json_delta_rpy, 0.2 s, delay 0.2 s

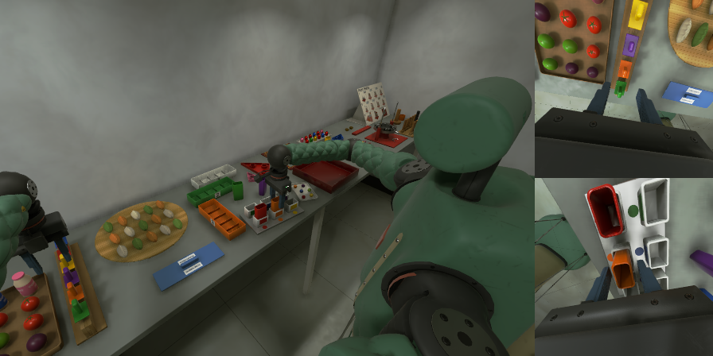R 539 -262 884, 0 0 -100, 88 -47 0, 46. L 869 352 1002, 0 0 -100, -37 -93 0, 46. Base. Camera 227 491 1515, 36 -76 -54, -90 -44 2

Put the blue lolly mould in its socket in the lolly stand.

{"right": {"position": {"x": 2.1, "y": -7.0, "z": 30.1}}, "left": {"position": {"x": 0.4, "y": -0.2, "z": -0.3}}}
